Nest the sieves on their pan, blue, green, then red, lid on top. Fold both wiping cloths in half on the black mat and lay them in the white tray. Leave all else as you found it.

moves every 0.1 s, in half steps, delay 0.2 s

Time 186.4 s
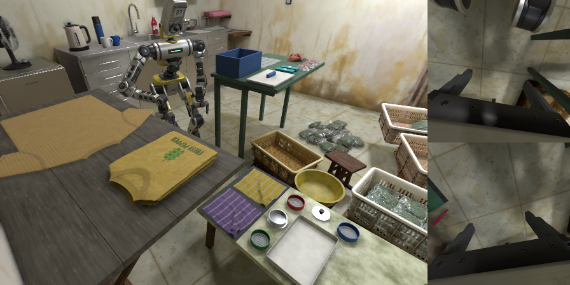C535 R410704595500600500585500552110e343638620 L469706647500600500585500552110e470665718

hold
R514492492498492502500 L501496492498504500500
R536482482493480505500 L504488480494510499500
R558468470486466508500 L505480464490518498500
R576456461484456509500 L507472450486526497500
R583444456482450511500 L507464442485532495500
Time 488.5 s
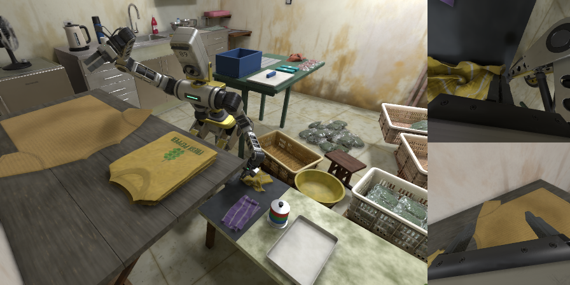C535 R360566495425546453446499584110e371582571 L537746508466592520428461557003e546683568

L463510469505480497500e496514477
L470508476504484499500e497512481
L482504487502490498500e502506490
hold
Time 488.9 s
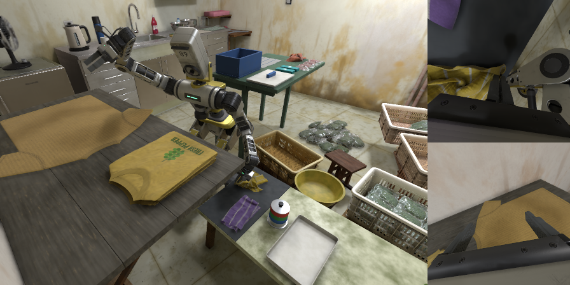C535 R360566495425546453446499584110e371582571 L529748501465592518419461543003e546686563

hold
L502500500
L502500500500500502527
hold
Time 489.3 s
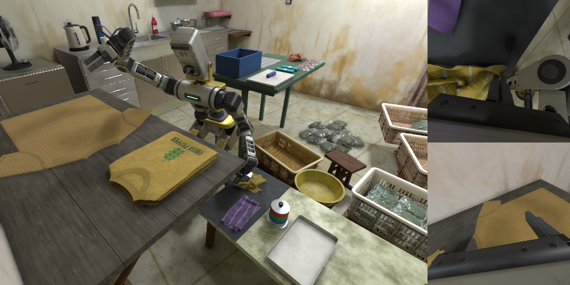C535 R360566495425546453446499584110e371582571 L527749500465592518417461541003e547687562

hold
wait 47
L500498500500502498506
L507478497
L516460493498506498505
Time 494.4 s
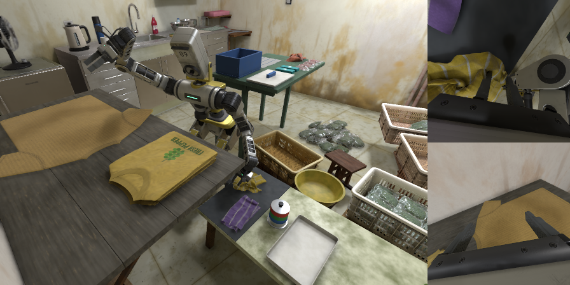C535 R360566495425546453446499584110e371582571 L528749500465592518418460541030e547687562

L533460488495524493500
L546470482490544486503
L550482481489556482500
L550490483489560482500
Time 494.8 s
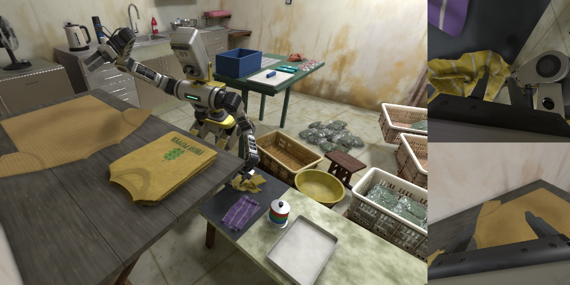C535 R360566495425546453446499584110e371582571 L530743499467593518419463545042e551686560

L548496482489558482500
L546498480487558481505
L545498478487558481500e552464481
L546496480488558479500e552460481
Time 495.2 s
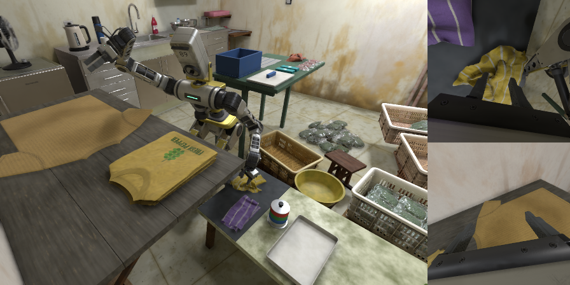C535 R360566495425546453446499584110e371582571 L541739495488597520441477577045e563681554

L546496480488558479500
L545498478489558482504
L543500477489556482500
L540504479489554482500
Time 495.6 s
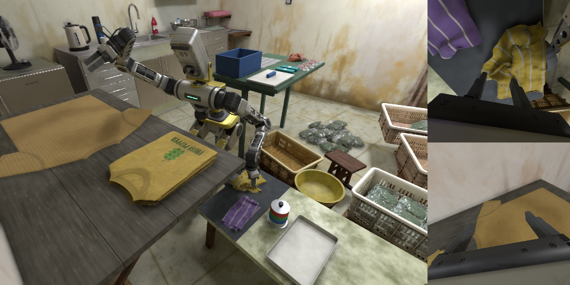C535 R360567495425546453446499584110e371582571 L552739490512599509483493598050e573673551

L532512483493542484500
L520518490496528489500e516482489
L511516494497516493500
L502512498
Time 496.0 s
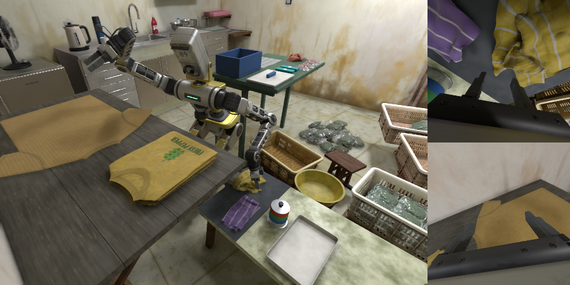C535 R360566495425546453446499584110e371582571 L561740486526596494522500598054e580666549

hold
L500502500
hold
hold
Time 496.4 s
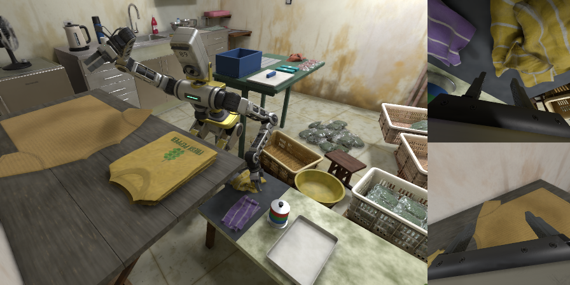C535 R360566495425546453446499584110e371582571 L562743485528596491529500596054e581665548

L502514502500500500487
L504530503500500500481
L502532500
L502526500
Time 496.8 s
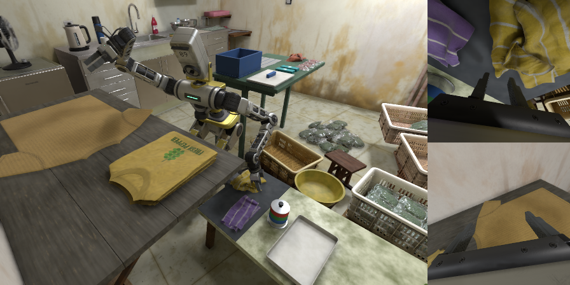C535 R360566495425546453446499584110e371582571 L562745485528596491529500596035e580665548

L500522500
L500518502
L500510500
L500504500500500500492
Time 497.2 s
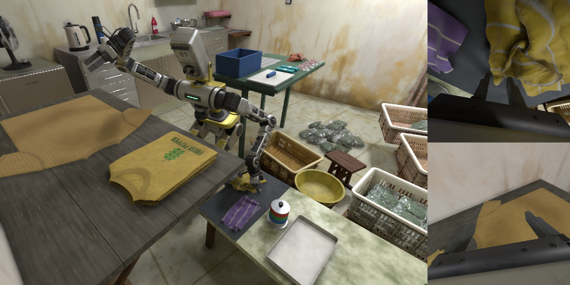C535 R360566495425546453446499584110e371582571 L563750485528596491528500596035e579668548

L500504502
L502504502500500500492
hold
L502504502500500502493
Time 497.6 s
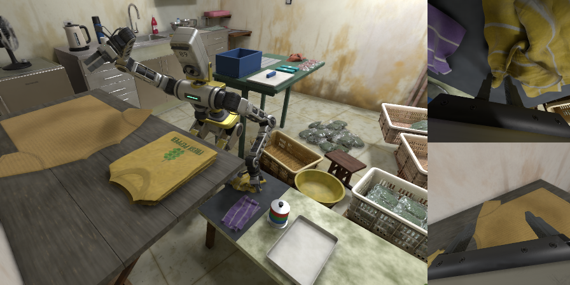C535 R360567495425546453446499584110e371582571 L563751486529595492528500596019e578668548

L501504504
L501504504500500500494
L501504506500500500494
L501504504500500500495
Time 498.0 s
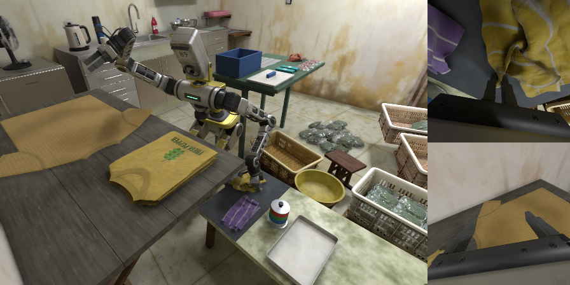C535 R360567495425546453446499584110e371582571 L563751486528596492529500596012e578668548

hold
hold
L501488494500502500500
L503470482500506500500
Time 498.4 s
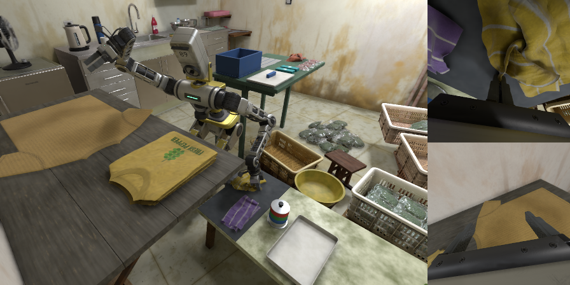C535 R360567495425546453446499584110e371582571 L563751486528596491529500596002e578668549

L506460456500514500500e525480464
L508464434500522500500
L510480423500524500500
L511498419500524500500
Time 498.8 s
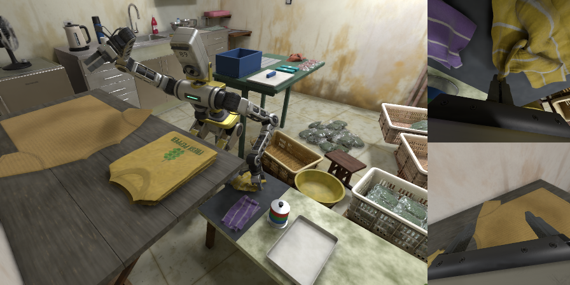C535 R360566495425546453446499584110e371583571 L564745480527596489536500593002e581665546

L511514429500520500500
L508524445500514500500
L505530462500508500500
L503528474
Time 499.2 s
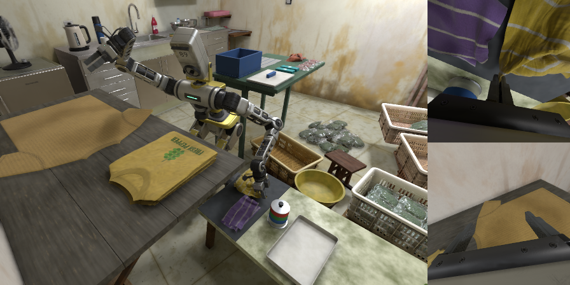C535 R360566495425546453446499584110e371582571 L566744465526596486549500587002e584665532

L501518486
hold
hold
hold
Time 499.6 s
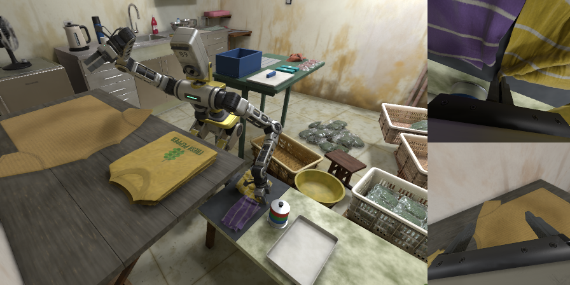C535 R360566495425546453446499584110e371582571 L567750459525596485552500585002e582668527

hold
L501500504500500500512
L505500507500500500524
L506500509e505490505
L506500511500500500512
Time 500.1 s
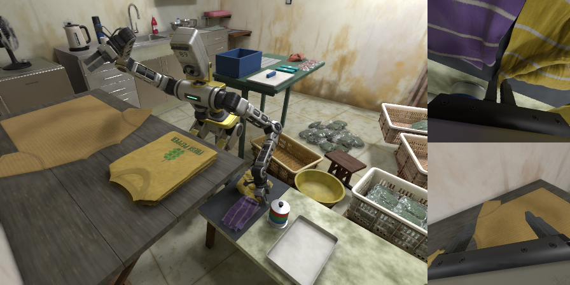C535 R360566495425546453446499584110e371583571 L567750459525596485552500585014e582668527

L506502511
L508498512
L508476514
L510456520502502502503
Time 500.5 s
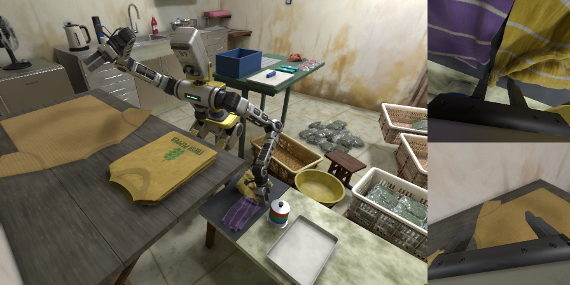C535 R360566495425546453446499584110e371582571 L568750462525596485552500585038e583666529

L519452540505508507500e517464550
L531462565508512510506e503474584
L541476585512516514500e487484603
L546490594515520517505e475490603
